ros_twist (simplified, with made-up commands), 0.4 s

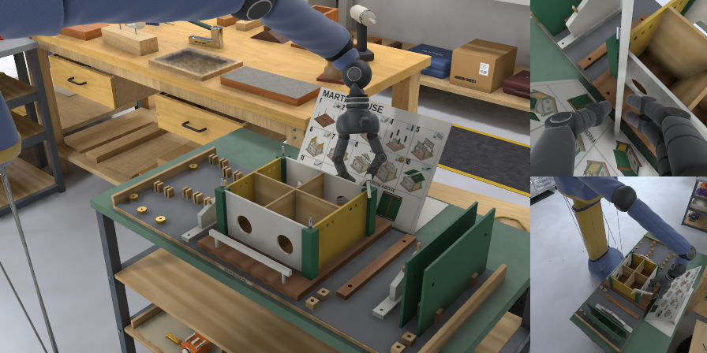R 927 -373 136, -27 -31 -91, -76 65 1, 23, tips 0 -23 177, 15 22 178, -15 22 178. Base. Camera -241 -1313 968, 58 65 -49, 73 -68 -3

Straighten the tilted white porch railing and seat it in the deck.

twist: {linear: {x: -0.018, y: -0.019, z: -0.052}, angular: {x: 0.00, y: 0.00, z: 0.00}}
gripper: {position: 0.021}
thumb: {thumb_x: 0.000, thumb_y: 0.000, thumb_z: 0.000}
index: {index_x: 0.000, index_y: -0.003, index_z: 0.000}
middle: {middle_x: 0.000, middle_y: 0.000, middle_z: 0.000}
cmd_vel: {linear: {x: 0.000, y: 0.000}, angular: {z: 0.000}}
